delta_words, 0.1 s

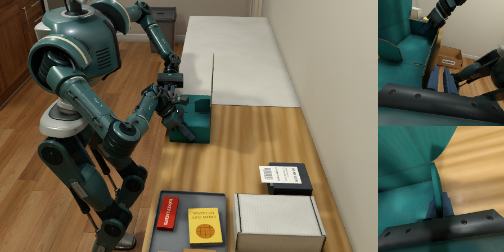R 11 780 1151, 64 77 -5, -8 0 -100, 9. L -83 769 1416, -6 35 -93, -100 3 7, 12. Base. Camera 1673, 0 54 84, 100 0 0

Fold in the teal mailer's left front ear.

R right 0 tipaway 0 close 8 L right 11 down 8 away 1 tipaway 0 open 4 B500500500
